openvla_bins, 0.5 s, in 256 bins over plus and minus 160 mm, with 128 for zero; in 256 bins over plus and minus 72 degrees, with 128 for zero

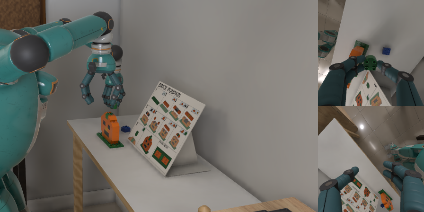R -180 -20 1409, -3 96 27, -98 -9 18, 56, tips 0 -37 146, 12 36 147, -12 36 147. L -205 -10 2061, -4 96 27, 72 -15 67, 24, tips 0 21 145, 12 -20 146, -12 -20 147. Base. Camera 681, 4 -96 -26

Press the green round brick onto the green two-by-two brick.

128 128 128 128 128 128 114 128 128 128 128 128 128 128 128 128 123 136 64 127 157 136 19 128 128 128 128 128 128 128 128 128 128 128 128
